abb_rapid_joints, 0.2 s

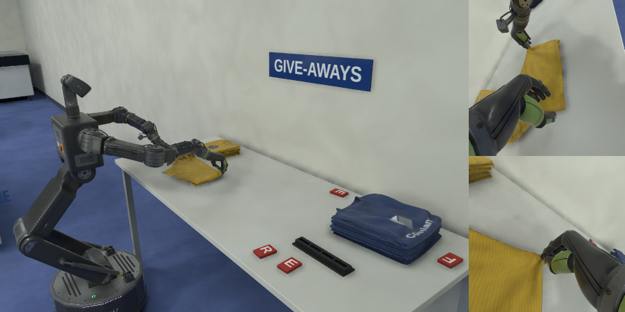R joints 75 54 -84 81 41 -48 58, 652 -366 44, 21 -4 -98, 95 -22 22, 0, tips 13 53 119, 21 53 125, 2 57 126, -12 49 122, -28 51 109. L joints 87 17 -96 100 67 -53 35, 449 -87 60, -3 1 -100, -57 82 2, 36, tips 15 -21 124, 21 -72 125, 4 -72 125, -13 -73 122, -28 -75 109. Torso joints 347. Base. Camera -386 -2026 828, 53 78 -34, 82 -57 -3
T_ROB_R: MoveAbsJ [74.8,53.5,-83.6,80.6,41.4,-48.4,58.3], vmax, fine, tool0;
T_ROB_R: g_MoveTo 0.0;
T_ROB_R: Set_thumb [13.4,53.3,118.9];
T_ROB_R: Set_index [21.3,52.6,124.6];
T_ROB_R: Set_middle [1.5,56.8,126.1];
T_ROB_R: Set_ring [-12.3,48.6,122.0];
T_ROB_R: Set_little [-27.8,50.9,109.3];
T_ROB_L: MoveAbsJ [87.4,17.3,-95.5,99.8,67.4,-52.7,35.0], vmax, fine, tool0;
T_ROB_L: g_MoveTo 35.8;
T_ROB_L: Set_thumb [14.7,-21.4,124.4];
T_ROB_L: Set_index [20.9,-72.2,125.2];
T_ROB_L: Set_middle [3.8,-72.3,125.1];
T_ROB_L: Set_ring [-12.7,-73.1,122.0];
T_ROB_L: Set_little [-27.7,-74.7,109.3];
Set_torso [347.2];
Set_base [0.0,0.0,0.0];

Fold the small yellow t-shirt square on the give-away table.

T_ROB_R: Set_thumb [21.2,80.0,99.7];
T_ROB_R: Set_index [19.3,31.2,113.3];
T_ROB_R: Set_middle [4.7,41.6,118.1];
T_ROB_L: MoveAbsJ [85.1,17.3,-96.3,98.1,67.7,-48.9,29.0], vmax, fine, tool0;
T_ROB_L: g_MoveTo 36.0;
T_ROB_L: Set_thumb [14.9,-21.7,124.4];
T_ROB_L: Set_index [20.9,-72.0,125.1];
T_ROB_L: Set_middle [3.8,-72.2,125.1];
T_ROB_L: Set_ring [-12.7,-73.2,122.0];
T_ROB_L: Set_little [-27.6,-74.7,109.3];
Set_base [0.0,0.1,0.0];
